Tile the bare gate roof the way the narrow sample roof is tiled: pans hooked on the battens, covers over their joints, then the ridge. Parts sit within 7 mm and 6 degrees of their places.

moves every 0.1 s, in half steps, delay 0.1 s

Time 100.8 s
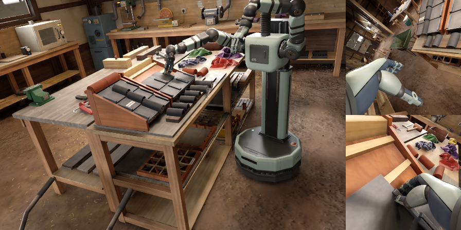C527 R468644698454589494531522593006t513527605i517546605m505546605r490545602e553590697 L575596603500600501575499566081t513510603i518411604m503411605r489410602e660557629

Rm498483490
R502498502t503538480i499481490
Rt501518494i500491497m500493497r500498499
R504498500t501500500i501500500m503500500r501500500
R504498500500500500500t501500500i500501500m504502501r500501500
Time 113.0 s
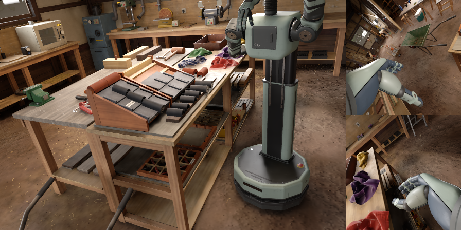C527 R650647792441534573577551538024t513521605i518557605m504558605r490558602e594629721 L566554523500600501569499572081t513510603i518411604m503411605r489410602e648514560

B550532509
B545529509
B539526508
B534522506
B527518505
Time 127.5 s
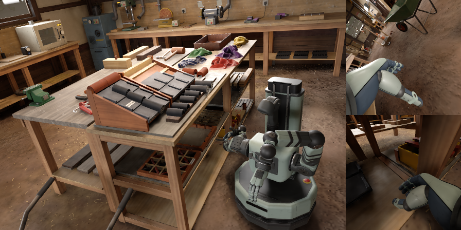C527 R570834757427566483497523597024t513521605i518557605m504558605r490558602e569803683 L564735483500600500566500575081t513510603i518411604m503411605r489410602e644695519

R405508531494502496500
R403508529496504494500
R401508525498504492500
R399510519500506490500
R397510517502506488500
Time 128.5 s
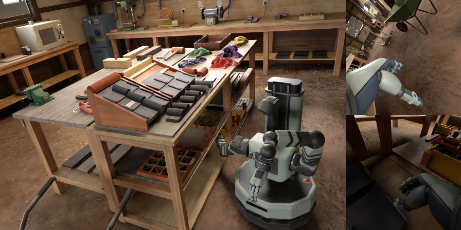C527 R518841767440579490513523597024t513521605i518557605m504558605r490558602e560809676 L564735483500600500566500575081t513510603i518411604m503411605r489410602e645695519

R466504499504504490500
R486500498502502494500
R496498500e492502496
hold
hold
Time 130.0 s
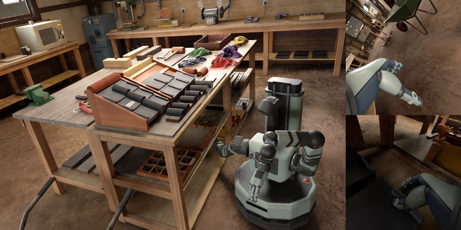C527 R515854767445583493516519597025t513520605i518557605m504558605r490558602e559810675 L564735483500600501566499575081t513510603i518411604m503411605r489410602e645696519

Rt499501500
Rt498503500i500499500m500498500r499498500
Rt498506500i500496500m500495500r499495500
Rm500495500r500495500
Rt498507499i500496500m500495500r500495500
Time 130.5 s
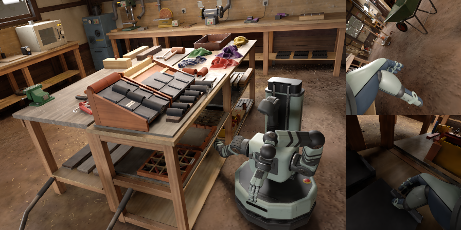C527 R515854767444583493516519597022t514520605i518555605m504555606r489555602e559810675 L564735483500600501566499575081t513510603i518411604m503411605r489410602e644696519

Rt498508499i500495500m500494500r500495500
Rt498508499m500495500r500495500
Ri500495500m500494500r500495500
Rt498508499i500495500m500494500r500495500
Rt498508499i500495500m500494500r500495500
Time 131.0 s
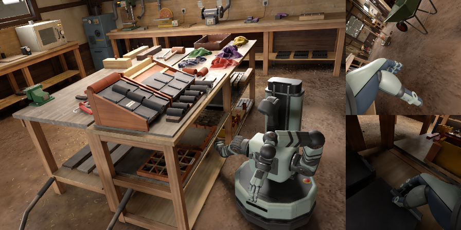C527 R515854767444583493516519597012t515524605i518549605m504547606r489548602e559810675 L564735483500600501566499575081t513510603i518411604m503411605r489410602e644696519

Rt497504499i500497500m500498499r500495500
Rt499519494i499492497m500495497r500496500
Rt501534484i499485492m501491494
Rt504543475i499479488m501488493r501493497
hold
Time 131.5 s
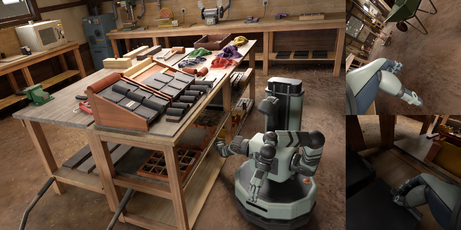C527 R515854767444583493516519597007t516526605i519546605m504545605r489543603e559810675 L564735483500600501566499575081t513510603i518411604m503411605r489410602e644696519

Ri497480489m499487493r502492496
hold
Rt502541476
R502502500r501494497
R502492500
R504482498
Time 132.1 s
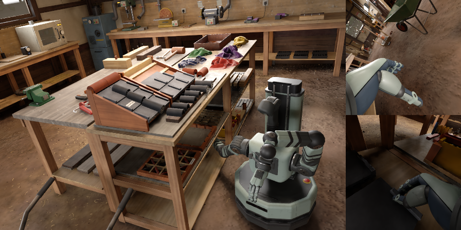C527 R515854767445583493516519597006t516526605i518545605m506545606r490542602e560810675 L564735483500600501566499575081t513510603i518411604m503411605r489410602e644696519

R508470498500500502500
R520466499502502504500
R546466497502502504500
R570468494502502504500
R592470489502504506500
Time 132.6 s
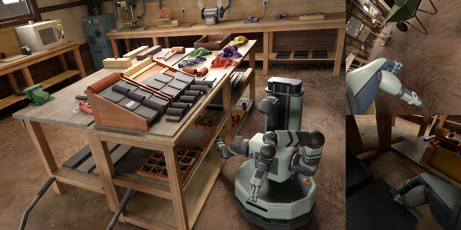C527 R520849766444582495517518597006t516526605i518545605m506545606r489542602e561813673 L564735483500600500566500575081t513510603i518411604m503411605r489410602e645696519

R605474483502504506500
R611478481500504504500m499486492r502493496
R609480479500504504500
R609482477500504502500e500502498
R609482477498504502500m502489494r500495497e498496504
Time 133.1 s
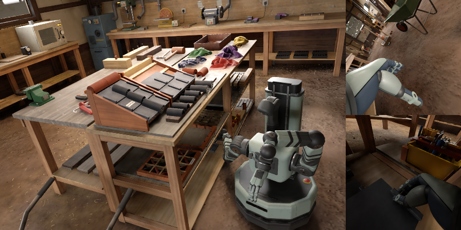C527 R547843762441580499520516597006t516526605i518546605m502544605r490541602e566818669 L564735483500600500566500575081t513510603i518411604m503411605r489410602e645696519

R607482475498506502500e502490512
R607484475498506500500e508486516
R607484473496506498500
R607486471496506498500
R605486471496506498500
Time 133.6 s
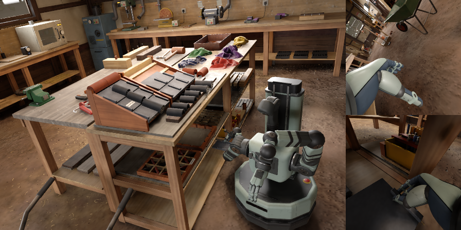C527 R576839756441581501525517595006t516526605i518546605m501544605r489540601e567816671 L564735483500600500566500575081t513510603i518411604m503411605r489410602e645695519

R607486471496508498500
R605486469494508498500
R603488467494508496500
R599488469494508496500
R587490472494508496500
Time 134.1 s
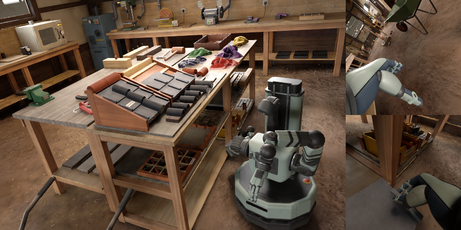C527 R604836748444583503532518593006t516526605i518546605m501544605r489540601e575811678 L564735483500600500566500575081t513510603i518411604m503411605r489410602e644696519

R563490478494506496500
R538494485496504498500t501541476r502496499
R518496495
R506496498498502500500
hold
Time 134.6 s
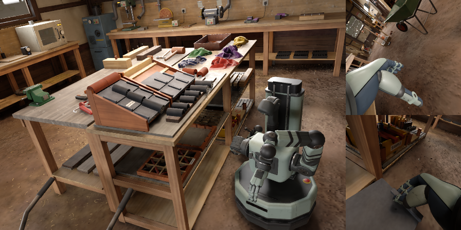C527 R619835743446584503537520591006t515526605i518546605m501544605r490541602e583809679 L564735483500600500566500575081t513510603i518411604m503411605r489410602e644696519

hold
R500498500498500502500
R500494500 L500496498
R502486500e500488500 L500490498e500488500
R502478500e500480500 L500482500e502478500
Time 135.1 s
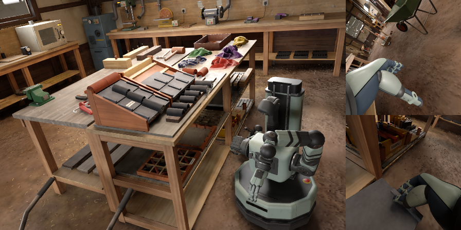C527 R619834743447585502537521590006t515526605i518546605m501544605r490541602e583809679 L564734483500600500566500575081t513510603i518411604m503411605r489410602e644695519

R500470500m503488494e500472500 L502474500e502472498
R500466500e500466500 L502468500e500468498
R500458500e502458502 L500460498e500460500
R500450500e502454504 L500454498e498456504
R500444500e500450506 L500448498e496456506
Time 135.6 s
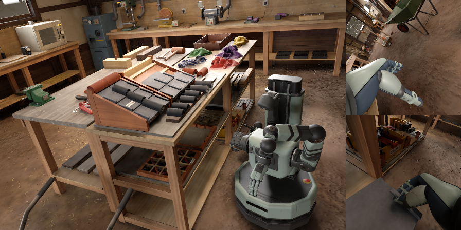C527 R619825743447584502537521590006t515526605i518545605m506545606r490543603e583801678 L564725483500600500566500575081t513510603i518411604m503411605r489410602e644688519

R500448500m499487493r500493496e500452506 L500450500e498456504
R500452500e500454502 L502454500e500458502
R502454500e500456502 L502458498e500458500
R502454500m504487492e502456502 L500458498e500458500
R500458498e502458500 L500462498e500458498
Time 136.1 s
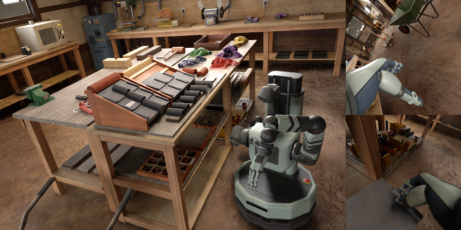C527 R619812743447585502537521590006t515526605i518546605m501544605r489541602e582789679 L564712483500600500566500575081t513510603i518411604m503411605r489410602e644676520

R500458500e502458500 L500460500e500458498
R500456500e502456502 L502458498e500458500
R502454500e502456502 L502458498e500458500
R502454500e500456502 L500458498e500458500
R500456498e500456500 L500460500e500458500
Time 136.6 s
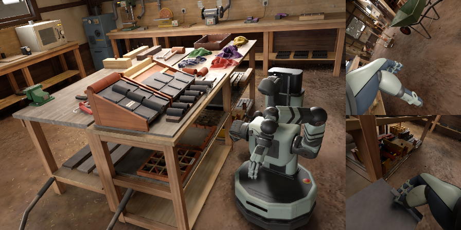C527 R619801743447585502537521590006t515526605i518546605m501544605r489541602e583778679 L564701483500600500566500575081t513510603i518411604m503411605r489410602e644665520

R500458498e502456500 L500462500e500458498
R500456500e502456502 L502458498e500458500
R502454500e502456502 L502458498e500458500
R502456500e502456502 L500460498e500458500
R500454500e500456502 L500458498e500458500
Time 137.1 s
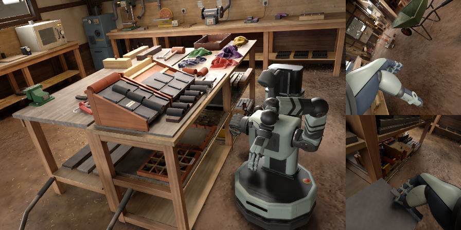C527 R619790743447585502537521590006t515526605i518546605m501544605r489541602e583766679 L564690483500600500566500575081t513510603i518411604m503411605r489410602e644653520

R500456500e500456502 L502458498e500458500
R500454500e500456502 L502458500e500458500
R502456498e502456502 L500460500e500458500
R500454498e502456502 L500458498e500458500
R502456500e502456502 L500458498e500458500
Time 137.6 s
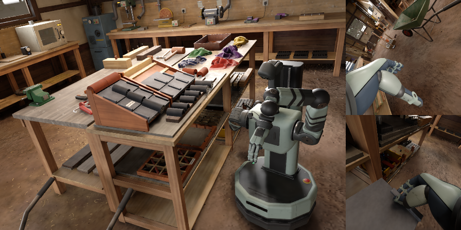C527 R619779743447585502537521590006t515526605i518546605m501544605r489541602e583755679 L564679483500600500566500575081t513510603i518411604m503411605r489410602e644642520

R502454500e502456502 L502458498e500458500
R502456498e500456502 L502460498e500458500
R500456500e500458500 L502460498e500460498
R500458500e500458500 L500460498e500460498
R500456500e502456500 L500460498e500458500
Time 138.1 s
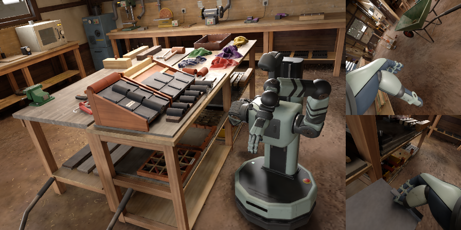C527 R619768743447585502537521590006t515526605i518546605m502544605r489541602e583744679 L564667483500600500566500575081t513510603i518411604m503411605r489410602e644631520

R500456498e502456502 L500460500e500458500
R502454498e502456502 L502458500e500458500
R502454500e502456502 L502458498e500458500
R500458500e502458500 L500462498e500458498
R500466500t501541476r502495498e504462496 L500468498e502460494
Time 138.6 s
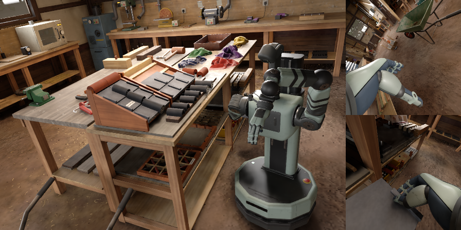C527 R619756743447585502537521590006t515526605i518546605m502544605r489541602e583733679 L564656483500600500566500575081t513510603i518411604m503411605r489410602e644619520

R502474498e504470496 L502476498e504468494
R502480498e502480498 L502484498e502480498
Re500490500 L500492498e500492500
R500494500
hold
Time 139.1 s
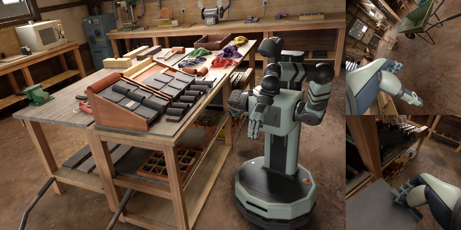C527 R619752743447585502537521590006t515526605i518546605m502544605r490542602e583726678 L564652483500600500566500575081t513510603i518411604m503411605r489410602e645612519

hold
L502498500
R502490498 L502494500
R502484498e502486502 L502488498e500488500
R500476500m503486492e502476502 L500480498e500478498
R500470500e502470500 L500472498e500470498
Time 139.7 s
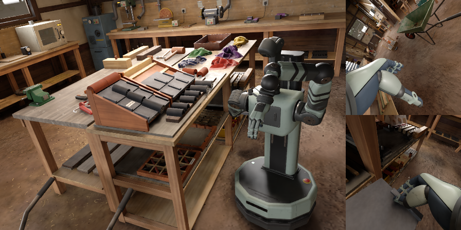C527 R619751743447585502537521590006t515526605i518546605m502544605r490542602e583725678 L564650483500600500566500575081t513510603i518411604m503411605r489410602e644611519

R502464500e502464502 L502468498e500466500
R502456500e502458504 L502460498e500460502
R500448498e500452506 L502452498e498458504
R500444498e498452506 L500448498e496456506
R502448500e500454504 L500452498e498458504
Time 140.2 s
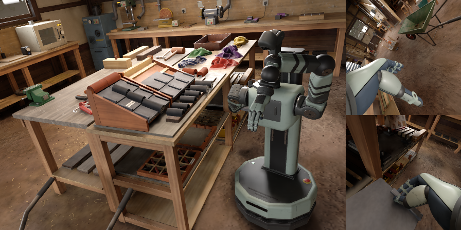C527 R619741743447584502537521590006t515526605i518546605m503545606r489542602e583716679 L564641483500600500566500575081t513510603i518411604m503411605r489410602e644602520

R502456500e502456502 L502458498e500460500
R502458498e502458502 L502460498e500460498
R500456498e502456502 L502460498e500458500
R500454500e500456502 L500458498e500458500
R500454500e500456502 L500458500e500458500
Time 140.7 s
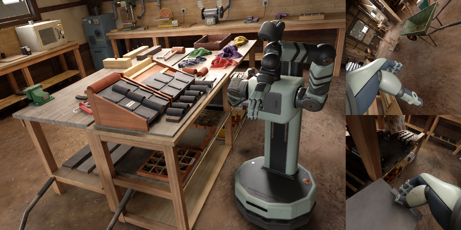C527 R619729743447585502537521590006t514526605i518546605m503545606r489542602e583704679 L564629483500600500566500575081t513510603i518411604m503411605r489410602e644591520

R502456498e502456502 L500460498e500458500
R502454498e502456502 L502458498e500458500
R502456500e502456502 L502458498e500458500
R500456500e502458500 L502460498e500458498
R500454498e500456502 L502458498e500458500
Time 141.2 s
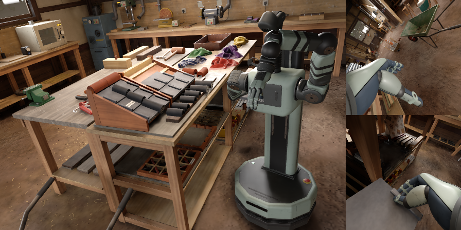C527 R619717743447585502537521590006t515526605i518546605m503545606r489542602e583693679 L564617483500600500566500575081t513510603i518411604m503411605r489410602e644579520

R500454498e500456502 L500458498e500458500
R502456500e502456500 L500460498e500458500
R502456498e502456500 L502458498e500458500
R502456498e502456502 L502458498e500458500
R502454500e502456502 L502458498e500458502
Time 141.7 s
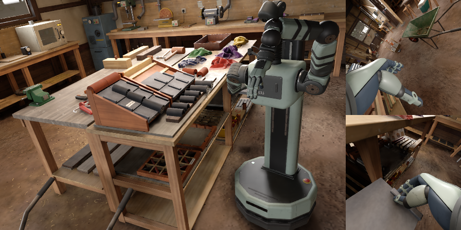C527 R619706743447585502537521590006t515526605i518546605m503545606r489542602e582681679 L564606483500600500566500575081t513510603i518411604m503411605r489410602e644568520

R502456500e502456502 L500460498e500458500
R500454498e500456502 L500458498e500458500
R500456498e500456500 L502460498e500458498
R500456498e502456500 L502460498e500458498
R502456498e502456500 L502460498e500458500
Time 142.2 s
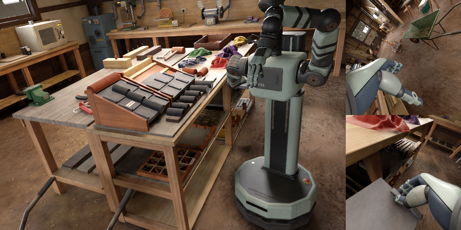C527 R619695743447585502537521590006t515526605i518546605m503545606r489542602e582670679 L564595483500600500566500575081t513510603i518411604m503411605r489410602e644557520

R502452498e502454502 L502456498e500458502
R502454500e502456502 L502458498e500458500
R502456500e502456502 L500458498e500458500
R502456498e502458500 L500458498e500458500
R500454498e500456502 L502458498e500458500
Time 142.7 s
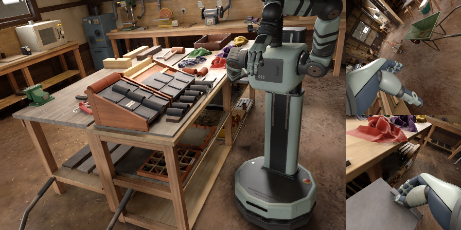C527 R619683744447585502537521590006t514526605i518546605m503545606r489542602e583659679 L564583483500600500566500575081t513510603i518411604m503411605r489410602e644545520

R500456498e500456502 L502458498e500460500
R502456500e502458502 L502460498e500460500
R502460500e502460500 L500464498e500460498
R502466498e502462498 L500468496e502460494
R500472498e504466496 L502476496e504466494
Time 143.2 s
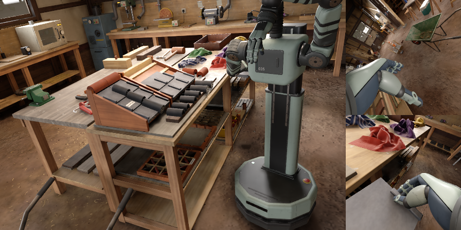C527 R619672744447585502537521590006t514526605i518546605m503545606r489542602e583648679 L564572483500600500566500575081t513510603i518411604m503411605r489410602e644534520

R500478498e502478498 L502484498e502478496
Re500490500 L502490498e500490500
R502494498
hold
hold
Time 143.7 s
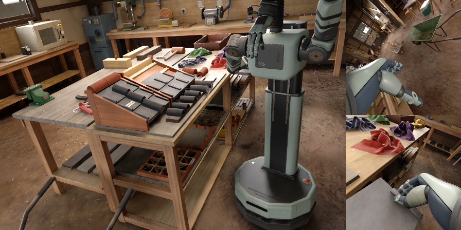C527 R619669743447585502537521590006t514526605i518546605m503545606r489542603e583643678 L564569483500600500566500575081t513510603i518411604m503411605r489410602e645529519

hold
R496486502500504502500
R488474508502506502500
R467462517504510504500t503541476i499480490m502486492r501493496 L500500498
R449452525504514506500
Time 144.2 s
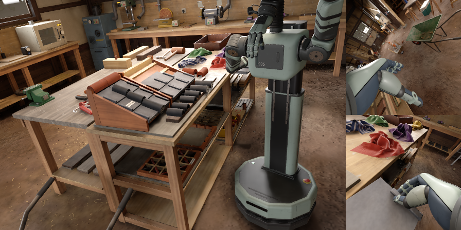C527 R617666745446584505540520589006t514526605i518545605m503545606r489542603e581643679 L564568483500600500566500575081t513510603i518411604m503411605r489410602e644529519

R431444530504516506500
R421442532506516506500
R413442530506514506500m503485491r501495498
R409444523506512506500
R407448519506510508500
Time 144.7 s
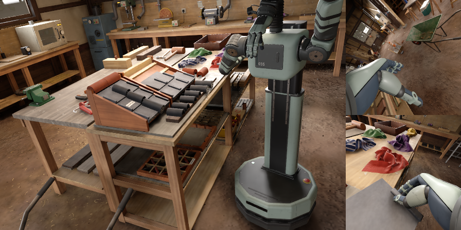C527 R596652753444581517551517584006t515527605i516546605m502544605r489541602e570644678 L564569483500600500566500575081t513510603i518411604m503411605r489410602e644529519

R404450515506508508500m502486492
R402452511506506506500
R402456505506504506500
R402458501506504506500t502541476m501487493
R400460497506502506500
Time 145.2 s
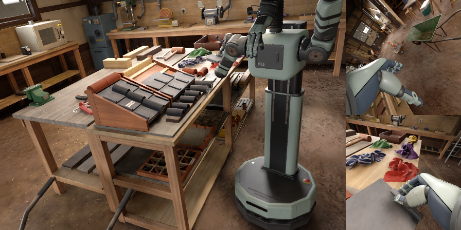C527 R569640756442577526556515582006t515526605i516546605m504545606r488542602e562646673 L564569483500600500566500575081t513510603i518411604m503411605r489410602e645529519

R398464491504500506500
R398468485504498504500
R399472481506496504500
R399474477506494504500
R399476471506492502500
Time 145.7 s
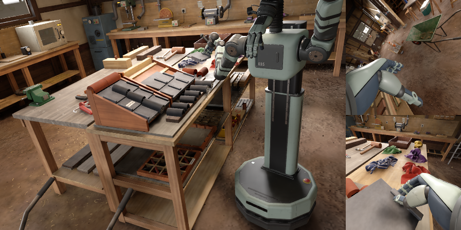C527 R541632753440574529555512583006t514527605i516546605m503545606r488542602e560649670 L564569483500600500566500575081t513510603i518411604m503411605r489410602e645529519

R401478465506492502500
R403482461506490502500
R403486457506488502500
R405490453506486500500
R407492449506484500500
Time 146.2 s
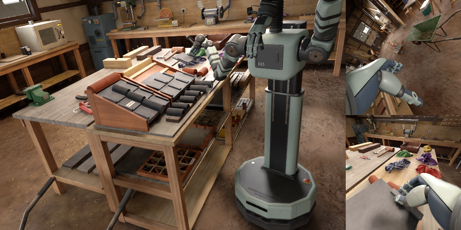C527 R513628743437573528547506588006t514527605i516546605m503545606r488542602e559650669 L564569483500600500566499575081t513510603i518411604m503411605r489410602e645529519

R410494445506484500500
R412496441508482500500
R422500442508480500500
R435502448506480498500
R455502461504484498500
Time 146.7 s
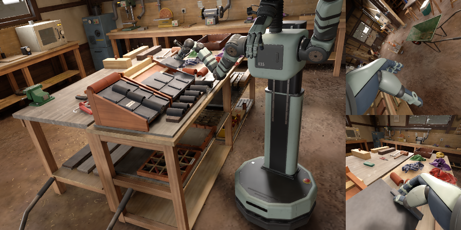C527 R490629727435572524532498595006t514527605i516546605m503545606r488542602e559649670 L564569483500600500566499575081t513510603i518411604m503411605r489410602e645529519

R475500475502488500500r502493497
R492498488
R502496496500498502500
hold
hold
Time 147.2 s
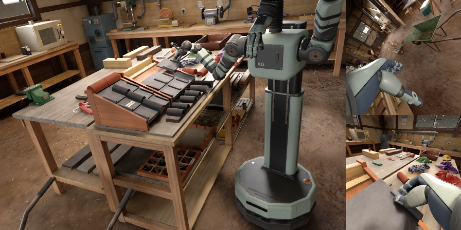C527 R484629723434572521526496597006t514527605i516546605m503545606r488542603e558649670 L564569483500600500566499575081t513510603i518411604m503411605r489410602e645529519

hold
hold
R504496502
R506496502
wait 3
R504502506502500500500
